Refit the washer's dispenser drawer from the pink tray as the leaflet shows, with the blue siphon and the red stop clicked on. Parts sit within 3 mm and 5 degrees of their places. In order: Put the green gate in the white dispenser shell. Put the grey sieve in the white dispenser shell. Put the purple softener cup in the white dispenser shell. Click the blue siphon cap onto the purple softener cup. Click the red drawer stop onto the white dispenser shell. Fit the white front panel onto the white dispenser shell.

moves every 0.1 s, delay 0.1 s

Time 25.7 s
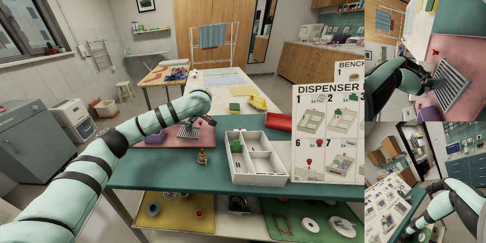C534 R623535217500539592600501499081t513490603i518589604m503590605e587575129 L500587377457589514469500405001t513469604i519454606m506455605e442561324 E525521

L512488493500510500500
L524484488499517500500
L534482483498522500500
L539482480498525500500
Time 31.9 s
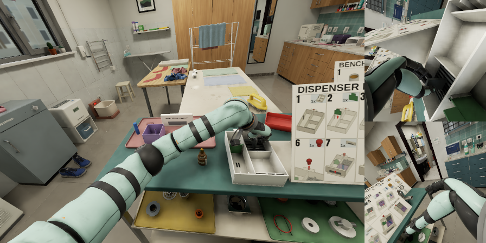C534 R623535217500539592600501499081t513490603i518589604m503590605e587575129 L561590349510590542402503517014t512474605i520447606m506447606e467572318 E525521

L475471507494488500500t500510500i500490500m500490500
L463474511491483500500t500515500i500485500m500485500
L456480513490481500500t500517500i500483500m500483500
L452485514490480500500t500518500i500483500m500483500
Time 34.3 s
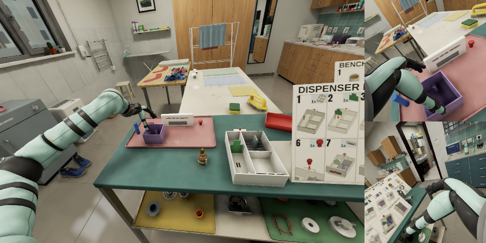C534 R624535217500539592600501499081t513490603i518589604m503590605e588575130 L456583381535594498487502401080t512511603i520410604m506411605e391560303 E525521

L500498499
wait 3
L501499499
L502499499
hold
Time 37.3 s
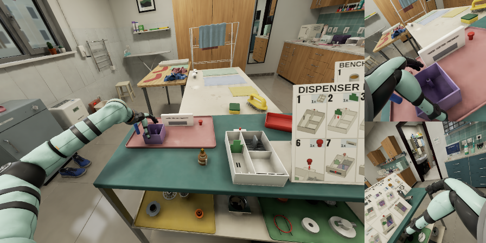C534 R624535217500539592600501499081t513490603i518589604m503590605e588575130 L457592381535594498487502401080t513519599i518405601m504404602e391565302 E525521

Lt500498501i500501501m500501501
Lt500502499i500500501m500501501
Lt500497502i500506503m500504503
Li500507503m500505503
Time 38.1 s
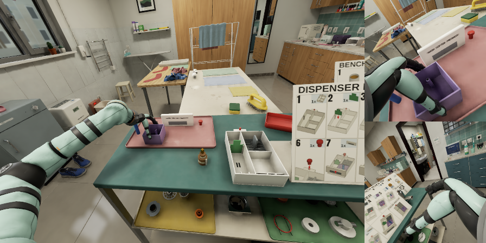C534 R624535217500539592600501499081t513490603i518589604m503590605e588575130 L457593381535594498487502401080t512512603i518414605m503413605e391565302 E525521

Lm500506501
Lt500499500i500501501m500501500
Lt499492502i500507501m500501500
Lt499485504i500511502m500503501
Lt500482504i500513501m500506500
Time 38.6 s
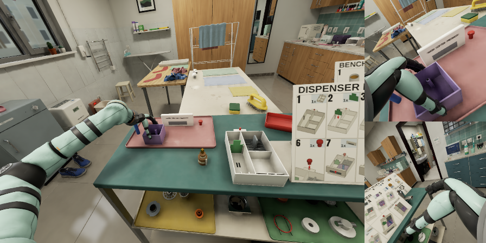C534 R624535217500539592600501499081t513490603i518589604m503590605e588575130 L457593381535594498487502401080t512511603i518416605m503416605e391565302 E525521

Lt500483504
Lm500506500
L500498499i499511502
L500494499
L500490500
L500484499501500500500
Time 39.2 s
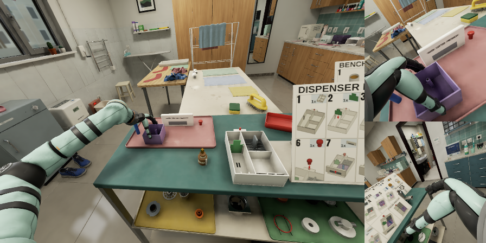C534 R624535217500539592600501499081t513490603i518589604m503590605e588575130 L457592381534594498487502401080t512511603i518416605m503416605e392564302 E525521

L499482499e502496503
L499487499
hold
hold
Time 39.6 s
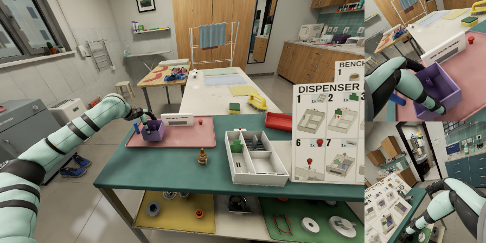C534 R623534217500539592600501499081t513490603i518589604m503590605e588575130 L457586381534594498487503401080t512511603i517416605m503416605e392563303 E525521

hold
L505491496
L512484493500500501500
L523480487499500501500
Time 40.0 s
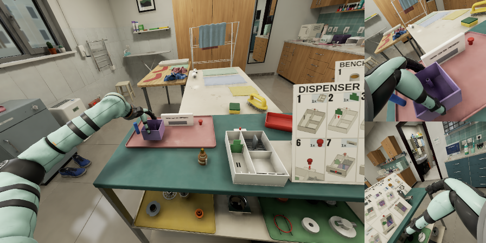C534 R623534217500539592600501499081t513490603i518589604m503590605e588575129 L458584380534594498487503401080t512511603i517416605m503416605e393561303 E525521

L534479482499500501500
R500499499 L540481479499500501500
L542483478499501502500
L544484477499501502500
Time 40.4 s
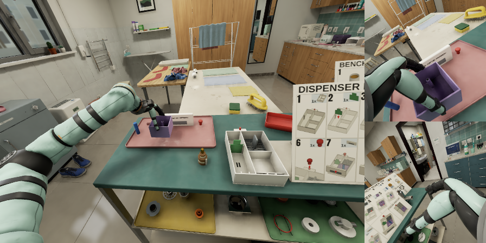C534 R623534217500539592600501499081t513490603i518589604m503590605e588575130 L473577372532595497487501401080t512511603i517416605m503416605e400558310 E525521

L544486477
L544488476499500501500
L544488476498501501500
L544489477498501501500
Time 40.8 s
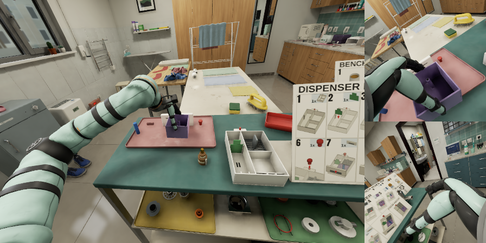C534 R623534217500539592600501499081t513490603i518589604m503590605e588575129 L493571362529595496487499401080t512511603i517416605m503416605e413556317 E525521

L544490477499500501500
L544491477499500501500e542495513
L544492477499501501500e544495511
L544493476499501501500e544492508
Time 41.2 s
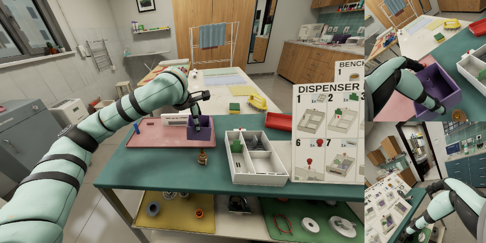C534 R623535217500539592600501499081t513490603i518589604m503590605e587575130 L513568352527596493487497401080t512511603i517416605m503416605e431553323 E525521

L544494476499501501500e545490505
L544494476499501501500e546490502
L544497476499500501500e546492499
L544499477499500501500e546493496
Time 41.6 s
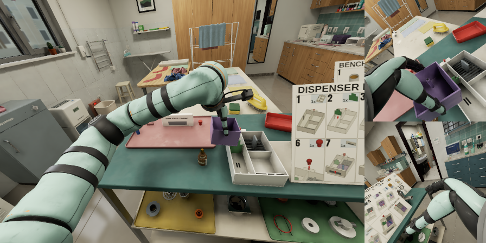C534 R623535217500539592600501499081t513490603i518589604m503590605e587575130 L533566341524597491486495401080t512511603i517416605m503416605e451548324 E525521

L543500477499500501500e545494493
L540504478499501501500e542498491
L536508480e538502490
L527514485500500500500
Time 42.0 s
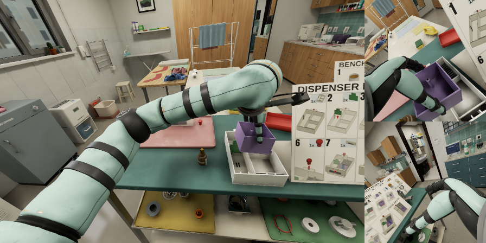C534 R623535217500539592600501499081t513490603i518589604m503590605e587575130 L552568331521597490485493401080t512511603i517416605m503416605e469546320 E525521

L517517491500500500500
L507514495
L500510498
L498505499
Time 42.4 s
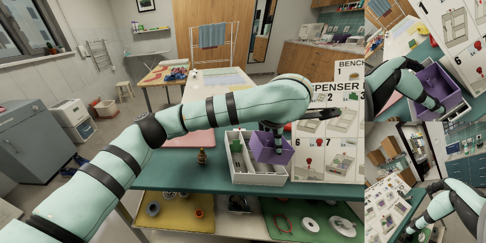C534 R623534217500539592600501499081t513490603i518589604m503590605e587574129 L559575327521597490485493401080t512511603i517416605m503416605e474549318 E525521

hold
hold
hold
hold
L498498500
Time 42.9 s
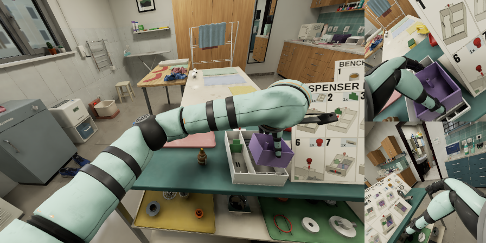C534 R623534217500539592600501499081t513490603i518589604m503590605e587575130 L559576327521597490485493401080t512511603i517416605m503416605e474550318 E525521

L497498500
hold
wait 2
L498498500
L498499501
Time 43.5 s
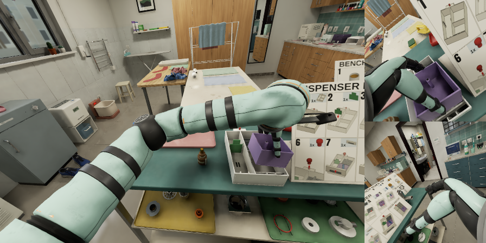C534 R623534217500539592600501499081t513490603i518589604m503590605e587575130 L559576327521597490485493401080t512511603i517416605m503416605e473550319 E525521

L498503501
L499506499
L500504499
L501501499
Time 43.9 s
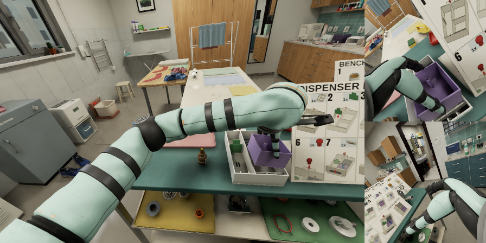C534 R623534217500539592600501499081t513490603i518589604m503590605e587575129 L559578327521597490485493401080t512511603i517416605m503416605e473551319 E525521

L502499499
L501499499500500499500
L497502499500500495500
L494504500499499492500
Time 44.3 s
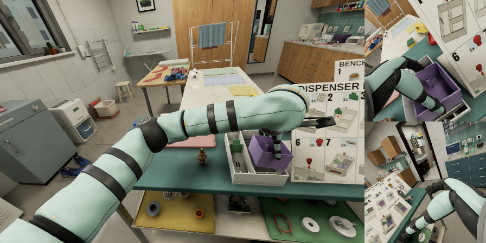C534 R623534217500539592600501499081t513490603i518589604m503590605e587575130 L560579327523597489485493401080t512511603i517416605m503416605e472553319 E525521

L495502500499499494500t499484503
hold
hold
hold
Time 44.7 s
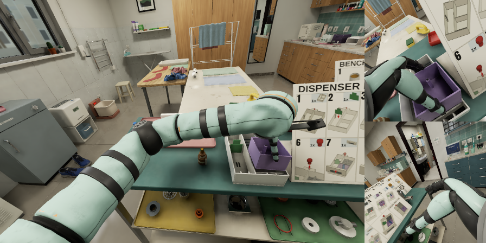C534 R623534217500539592600501499081t513490603i518589604m503590605e587575129 L559580327529595489486493401080t512511603i517417605m503416605e470555320 E525521

hold
hold
L496503500500499496500
L495506500499499492500
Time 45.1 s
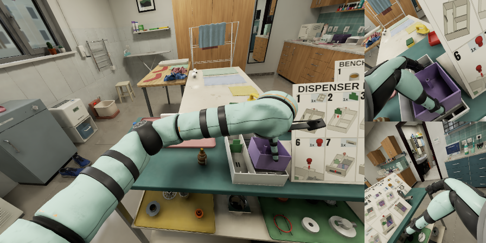C534 R623534217500539592600501499081t513490603i518589604m503590605e587575130 L559581327530595489486493401080t511511603i517417605m503416605e469556320 E525521

L496505501499499494500t501485504
L497503503
L498502500503500499500
L498502497505500499500
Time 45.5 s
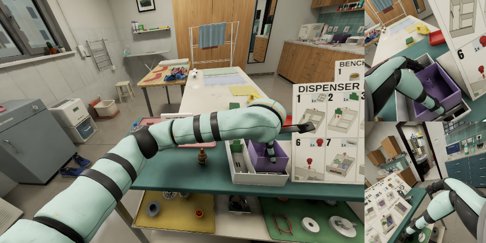C534 R623534217500539592600501499081t513490603i518589604m503590605e587575129 L558583328537592489487493401080t511512603i517417605m503416605e467559321 E525521

L498501497504500499500
hold
hold
hold
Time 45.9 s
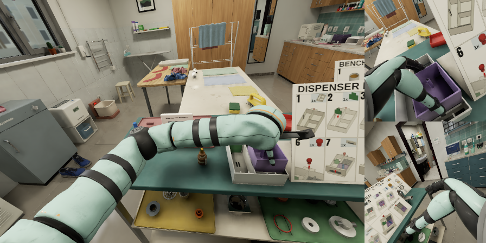C534 R623534217500539592600501499081t513490603i518589604m503590605e587575130 L558584328538592493487498401080t512512602i517417605m503416605e466560321 E525521

L499505498501500501500
L500511498502500502500
L499513498
L498512498t502483504m500505500
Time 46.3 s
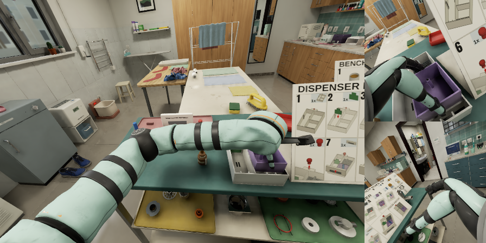C534 R623534217500539592600501499081t513490603i518589604m503590605e587575130 L558589327536593495487500401080t512512602i517417605m503416605e466562320 E525521

L498510499
L499507499
hold
hold
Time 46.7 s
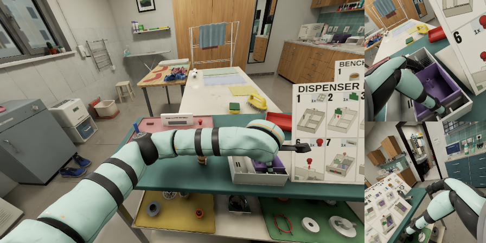C534 R623534217500539592600501499081t513490603i518589604m503590605e587575130 L558592327536593495487500401080t512512603i518416605m503416605e466565320 E525521

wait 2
Lt500484504i500511502
Lt500486503i500509501
Lt500490503i501504502m501502501
L499499500t500495501i502499500m502498500
Lt500499500i502496499m502495500
hold
Li501498499
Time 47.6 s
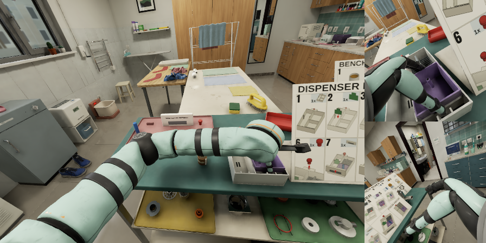C534 R623534217500539592600501499081t513490603i518589604m503590605e587575130 L558592327536593495487500401080t512511603i519413605m505413605e466565320 E525521

L499499499
Lt501498501i501497499
hold
hold
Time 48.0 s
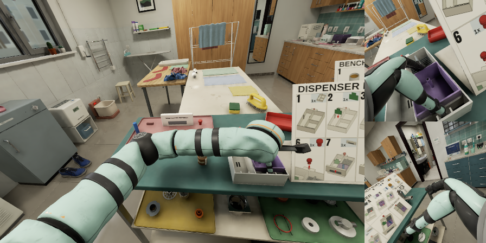C534 R623534217500539592600501499081t513490603i518589604m503590605e587575130 L558593327536593495487500401080t513512603i520411604m505411605e466565320 E525521

Lt501497501
L498497500i499500500
L496489501500501501500i500501500
L492480503501502503500t500495502i500503501m500503500
L478478511501505505500t499496501i500508501m500509500
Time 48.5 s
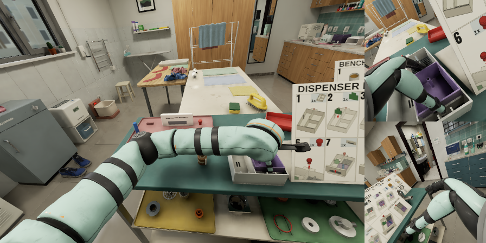C534 R623534217500539592600501499081t513490603i518589604m503590605e587574130 L557590328535594495486500401080t513510604i520412605m505411605e465562321 E525521

L463479518501507507500i500511500m500512500
L455483522501508508500t499500500m500512500
L453487524502509508500t500501500i500505498m500512500
L452489524502509509500i500506499m500512500
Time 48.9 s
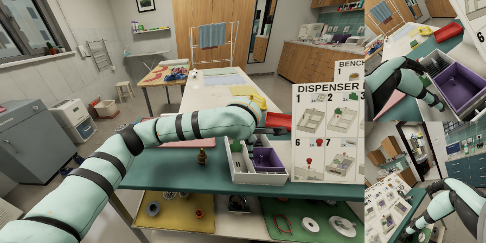C534 R623534217500539592600501499081t513490603i518589604m503590605e587575130 L541582336524597494475500403069t512507604i520425606m505425605e449557324 E525521

L452490524502509509500i500511500m500512500
L452492524503509509500i500512500m500505500
L453493524504509509500i500505500m500504500
L452494523504509509500t500498501i500500499m500501500e467500494
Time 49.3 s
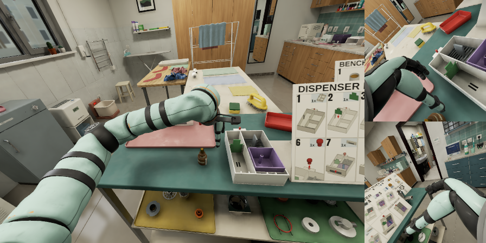C534 R623534217500539592600501499081t513490603i518589604m503590605e587575129 L520579347510599496461500408059t513508604i520436605m505436605e432555323 E525521

L452494523504509509500t500491502i500501500m500504500
L452495523504510509500t500497500i500502500m500501500
L452496523505510509500t500494499
L452496523505509509500t500492499
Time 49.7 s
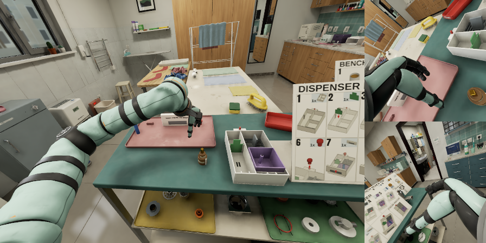C534 R623534217500539592600501499081t513490603i518589604m503590605e588575129 L499577358497600502448500415051t513502605i520437605m505439605e416554319 E525521

L452496523505509509500t500490499i500501500
L452497523506510508500t500489500
L451498523506510508500t500488500
L451499523506509508500t500495500i500503500m500503499
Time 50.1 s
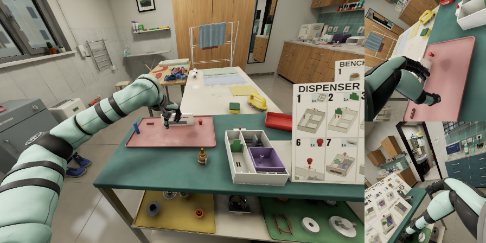C534 R623534217500539592600501499081t513490603i518589604m503590605e588575129 L477576370486598512435500424039t513490604i520438605m505438605e404553313 E525521

L452499523507509507500i500500501m501500500
L452500522507509507500t500499500i500499500m501500500
L452501522507509507500t500493499i500502499m500502499
L452502522507509506500t500498500i500499500m500499500
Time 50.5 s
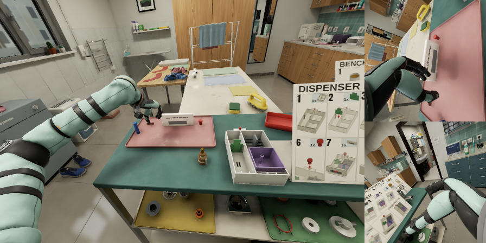C534 R623534217500539592600501499081t513490603i518589604m503590605e588575129 L456576381478595524425500433034t513486604i520439605m506439605e395552306 E525521

L453504522507508506500t500499500i500499500
L457506520507507505500m500498501
L463508517506507505500
L477510510504505504500
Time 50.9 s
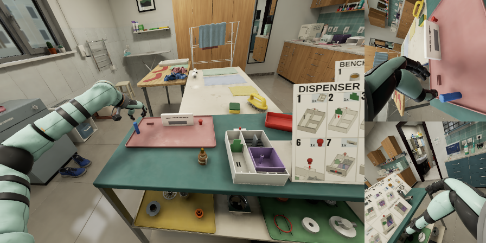C534 R623534217500539592600501499081t513490603i518589604m503590605e588575129 L436579391475590536418500443032t513483604i520439605m506438605e390553302 E525521

L489510504503503502500
L496505500
hold
hold
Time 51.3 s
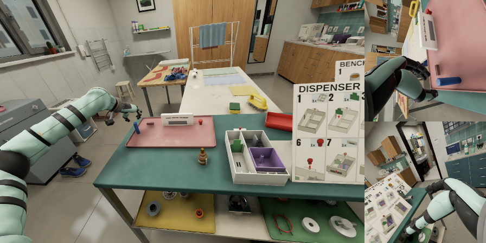C534 R623534217500539592600501499081t513490603i518589604m503590605e588574129 L431583393475588541415500447032t513483604i520438605m506438605e389554301 E525521

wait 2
L500499499
L501499499
hold
L501498499
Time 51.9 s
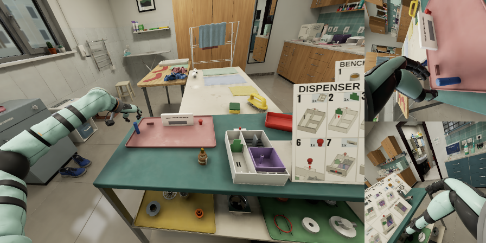C534 R623534217500539592600501499081t513490603i518589604m503590605e588574129 L432583393474588540415500447032t513483604i520438605m506438605e389554301 E525521

hold
hold
L500504498
L501510497e500508500
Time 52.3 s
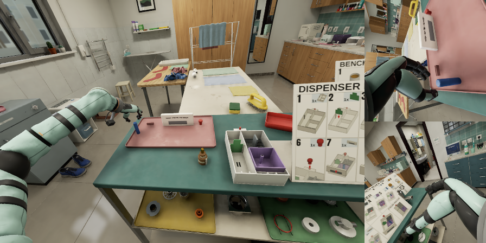C534 R623534217500539592600501499081t513490603i518589604m503590605e588574129 L432583393474588540415500447032t513483604i520438605m506438605e389554301 E525521

L501513497
L500513499t500497500i500502500m500503500
L499510499i500501500m500501500
L500505499t500493499i500503500m500503499
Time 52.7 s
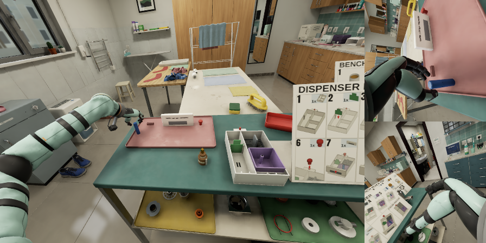C534 R623534217500539592600501499081t513490603i518589604m503590605e588575130 L432590393474588540415500447030t513482604i520439605m506440605e389558300 E525521

L500502499t499500500i500501500m500501500
Lt500497500i500501500m500503500
Lt500500501i500501500m500501500
Lt500498500
